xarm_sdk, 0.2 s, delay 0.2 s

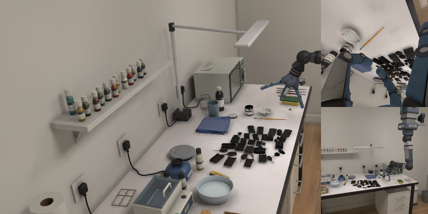R -122 297 880, -17 42 -89, -98 -13 13, 18, tips 0 -18 132, 115 0 129, 0 17 132, -115 0 129. Base. Camera -2060 -27 1731, 81 44 -40, 43 -89 -13
arm.set_servo_cartesian([-122.4, 297.0, 880.1, 171.6, 25.9, -86.2])
arm.set_gripper_position(104)
arm.move_thumb(0.0, -17.5, 132.4)
arm.move_index(114.5, 0.0, 129.0)
arm.move_middle(0.0, 16.8, 132.1)
arm.move_ring(-114.5, 0.0, 129.0)
base.move(0.0, 0.0, 0.0)

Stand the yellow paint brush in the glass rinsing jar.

arm.set_servo_cartesian([-122.6, 296.9, 880.1, 171.6, 25.9, -86.2])
arm.set_gripper_position(106)
arm.move_thumb(0.0, -17.5, 132.5)
arm.move_index(113.7, 0.0, 129.0)
arm.move_middle(0.0, 17.1, 132.2)
arm.move_ring(-113.7, 0.0, 129.0)
base.move(23.4, -0.4, 0.0)
